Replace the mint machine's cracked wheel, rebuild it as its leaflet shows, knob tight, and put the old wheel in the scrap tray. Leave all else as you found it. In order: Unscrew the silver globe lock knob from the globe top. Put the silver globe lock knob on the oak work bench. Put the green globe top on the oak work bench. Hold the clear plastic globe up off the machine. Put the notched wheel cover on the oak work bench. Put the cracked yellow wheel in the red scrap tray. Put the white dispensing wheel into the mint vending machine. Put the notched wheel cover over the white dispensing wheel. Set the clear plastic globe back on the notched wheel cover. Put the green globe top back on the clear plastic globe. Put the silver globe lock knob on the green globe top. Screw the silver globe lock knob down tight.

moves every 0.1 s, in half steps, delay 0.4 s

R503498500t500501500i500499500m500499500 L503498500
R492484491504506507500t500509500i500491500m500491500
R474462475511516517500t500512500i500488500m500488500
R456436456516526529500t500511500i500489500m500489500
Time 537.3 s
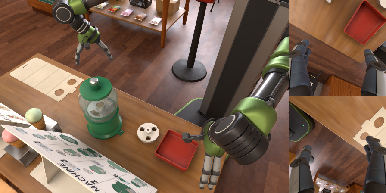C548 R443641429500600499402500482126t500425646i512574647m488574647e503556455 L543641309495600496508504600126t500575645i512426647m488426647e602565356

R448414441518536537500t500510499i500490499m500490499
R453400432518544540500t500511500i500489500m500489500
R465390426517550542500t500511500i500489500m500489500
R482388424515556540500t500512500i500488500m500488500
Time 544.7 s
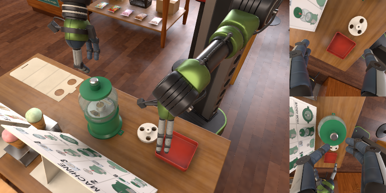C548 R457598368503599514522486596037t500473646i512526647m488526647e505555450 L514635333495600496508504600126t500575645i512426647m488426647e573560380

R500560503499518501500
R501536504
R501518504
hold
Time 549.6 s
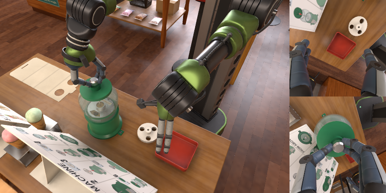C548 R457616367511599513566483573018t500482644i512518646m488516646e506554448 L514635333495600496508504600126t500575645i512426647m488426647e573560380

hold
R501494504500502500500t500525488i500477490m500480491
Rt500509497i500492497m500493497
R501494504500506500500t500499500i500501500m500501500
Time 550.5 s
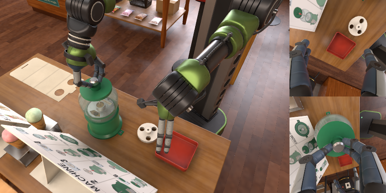C548 R457616367510599512562484577022t500480645i512519647m488518646e506555449 L514635333495600496508504600126t500575645i512426647m488426647e573560380

R498498507501658501500
R500498506500660503500t500499500
R500498506501662501500
R500498506501660501500
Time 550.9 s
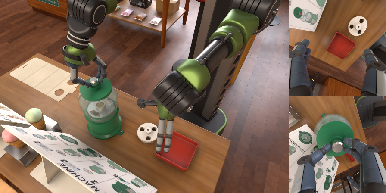C548 R457616368516599506591483539032t500475645i512524647m488523646e506553447 L514635333495600496508504600126t500575645i512426647m488426647e573560380

R501496507501660501500
R503496509501660501500t500500501
R503496509503660500500
R504496507503660500500
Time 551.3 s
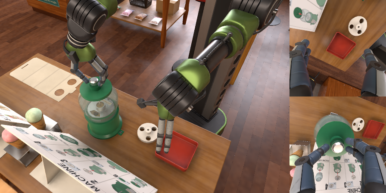C548 R457616368515598491583482448037t500472645i512526647m488526646e504546440 L514635333495600496508504600126t500575645i512426647m488426647e573560380

R504496507503660500500
R507496507503660500500
R505496506501660499500
R507496507501660499500
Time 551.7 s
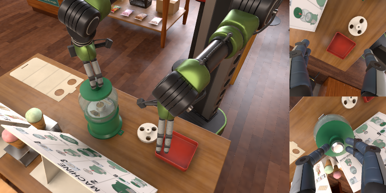C548 R457616368504598483526482405037t500472646i512526647m488526646e499538434 L514635333495600496508504600126t500575645i512426647m488426647e573560380

R505494506500660497500
R507496505500662497500
R504496502500662497500
R504498502499662499500
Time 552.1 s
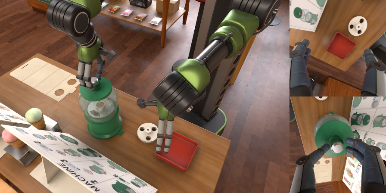C548 R458616367490599486445483418037t500472646i512526647m488526646e496533433 L514635333495600496508504600126t500575645i512426647m488426647e573560380

R503498500499660499500
R501498501499660499500
R501498501497660497500
R501498501496660498500
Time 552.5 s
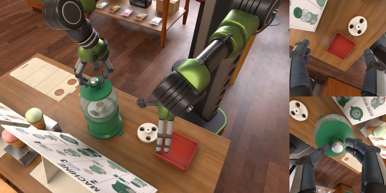C548 R458616367483598500402483499037t500472646i512526647m488526646e496540439 L514635333495600496508504600126t500575645i512426647m488426647e573560380

R500498500497660500500
R500498500497660500500
R497498500497660500500
R497498500497652500500
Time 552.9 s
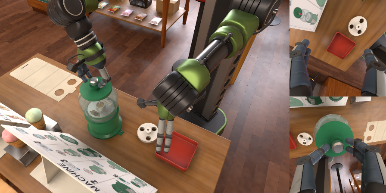C548 R457616367488598512427483566037t500472646i512526647m488526646e499549445 L514635333495600496508504600126t500575645i512426647m488426647e573560380

R499498499497612503500
R500496497497566503500
hold
hold
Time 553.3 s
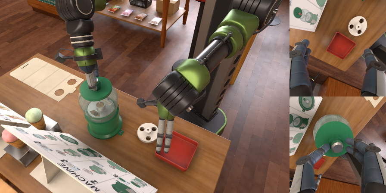C548 R457616368501598517502483598037t500472646i512526647m488526646e504554449 L514635333495600496508504600126t500575645i512426647m488426647e573560380

hold
hold
R503498503500498500500t500505500i500496500m500497501
R503498503500496500500t500512500i500489500m500489501
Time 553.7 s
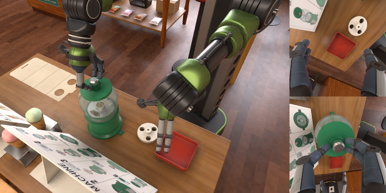C548 R457616367506599515539484591037t500472646i512526647m488526646e505554449 L514635333495600496508504600126t500575645i512426647m488426647e573560380

R503498503500494500500t500509497i500493498m500494498
R501500504500484500500t500503500i500498500m500497500
R504498504500446500500t500505498i500497499m500496498
R504498504500402500500t500519493i500486496m500485496
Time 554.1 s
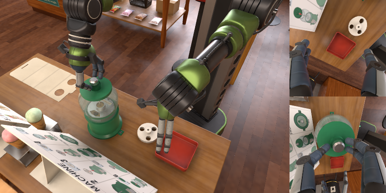C548 R457616367506599515539484591030t500476646i512523647m488524647e505554449 L514635333495600496508504600126t500575645i512426647m488426647e573560380

R507498505500366500500t500531484i500476490m500475490
R507498505499350499500t500536479i500474488m500472488
R507496505499342499500
R507496507499340499500
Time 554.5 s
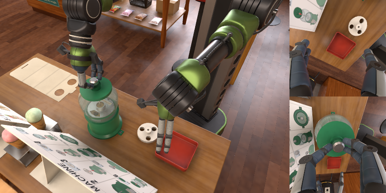C548 R457616367501599517510483598020t500481645i512517646m488518646e504554449 L514635333495600496508504600126t500575645i512426647m488426647e573560380

R505496509500338497500t500534481
R504496507500338497500i500475488
R503496509500338497500
R501496510500338497500
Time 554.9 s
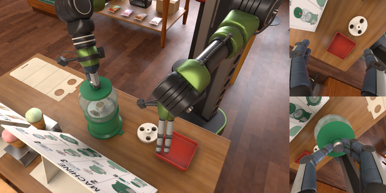C548 R458616367488598513434483573018t500482644i512517645m488518646e501550447 L514635333495600496508504600126t500575645i512426647m488426647e573560380

R501496510500338497500
R498494510501340499500
R498494510501340499500
R497494508503340500500
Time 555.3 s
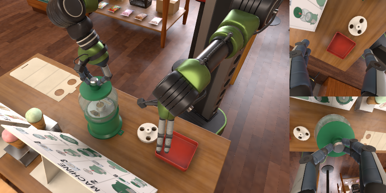C548 R458616367483598501402483509018t500482644i512516645m488518646e497542440 L514635333495600496508504600126t500575645i512426647m488426647e573560380

R495494507503338500500
R495494507503338500500
R494494505501338501500
R496494504503338503500
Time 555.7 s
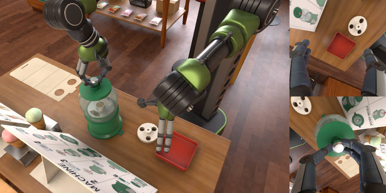C548 R458616368488599488429483432018t500482644i512516645m488518646e495535435 L514635333495600496508504600126t500575645i512426647m488426647e573560380

R494494503501338504500
R496494501501338504500
R497494500500338503500
R497494500500338503500
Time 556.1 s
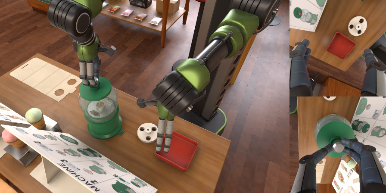C548 R457616368502598483505483402018t500482644i512517645m488518646e498536434 L514635333495600496508504600126t500575645i512426647m488426647e573560380

R499494499500338503500
R500494497498338504500
R501494499498338504500
R503494497497338503500
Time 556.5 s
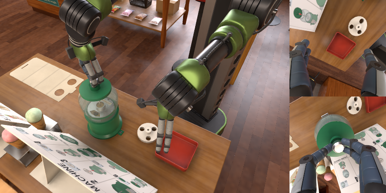C548 R457616368514598490577482439018t500482644i512516645m488518646e503545439 L514635333495600496508504600126t500575645i512426647m488426647e573560380

R504494499497338503500
R504494499497346503500
R504494499497386503500
Rt500533482i500475488
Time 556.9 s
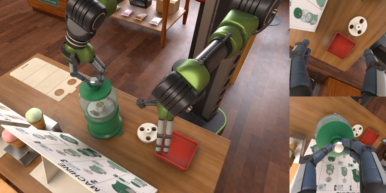C548 R457616367517598504597482519018t500482644i512516645m488518646e506552445 L514635333495600496508504600126t500575645i512426647m488426647e573560380

hold
R501494501497490500500
hold
hold
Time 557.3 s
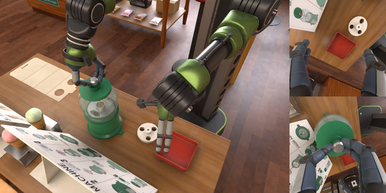C548 R457616367510599513564483575018t500482644i512516645m488518646e506554449 L514635333495600496508504600126t500575645i512426647m488426647e573560380

hold
R501494504500502500500t500526488i500480491m500479491
R501494504500504500500t500509497i500493498m500493498
R501494504500506500500t500499500i500501500m500501500
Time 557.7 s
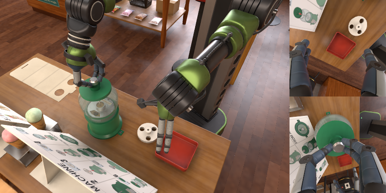C548 R457616367510599513560484578018t500482644i512516645m488518646e506555449 L514635333495600496508504600126t500575645i512426647m488426647e573560380

R501496504500516500500t500498500i500502500m500502500
R501496504500554500500t500498500i500503500m500503500
R500498506500598500500t500497500i500504500m500503500
R498498507500634500500t500494500i500508500m500506500
R498500507500650500500t500493500
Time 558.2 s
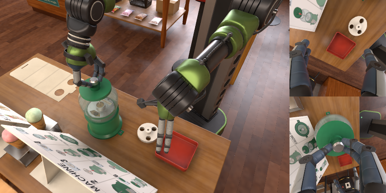C548 R457616367510599512563484576023t500479645i512518646m488520647e506555449 L514635333495600496508504600126t500575645i512426647m488426647e573560380

R497498506500658503500t500493501
R500498506500660503500t500498501
R500498506503660503500t500501501i500500501
R501496507501660501500t500502500
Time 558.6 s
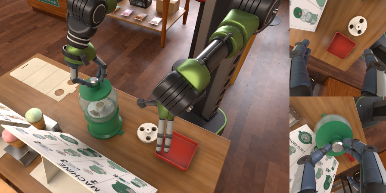C548 R457616368517598505594482529034t500474645i512525646m488525647e506553447 L514635333495600496508504600126t500575645i512426647m488426647e573560380

R501496507501660501500
R501496507501660501500
R503496509503660500500
R504496507503660500500
